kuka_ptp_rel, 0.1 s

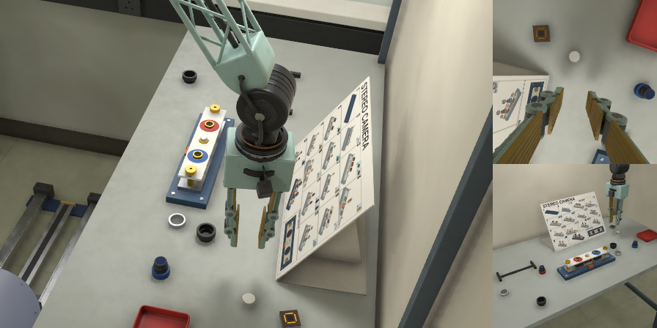R joints 1 44 102 2 35 77, 810 -13 928, -1 2 -100, -98 -17 1, 42. Torso joints 165. Base. Camera 889 -829 1851, -9 74 -67, 98 19 8

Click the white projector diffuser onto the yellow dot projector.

PTP_REL {A1 1.19, A2 1.21, A3 -0.94, A4 -0.14, A5 -0.36, A6 -1.13}
GRIP(42.9)
